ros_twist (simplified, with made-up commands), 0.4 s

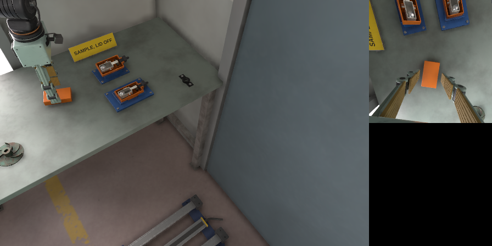R 473 549 53, 0 0 -100, -36 -93 0, 76. Camera 403 -267 835, 38 44 -81, 80 -59 6

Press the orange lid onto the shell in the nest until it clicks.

twist: {linear: {x: 0.001, y: 0.000, z: -0.042}, angular: {x: 0.00, y: 0.00, z: 0.00}}
gripper: {position: 0.076}
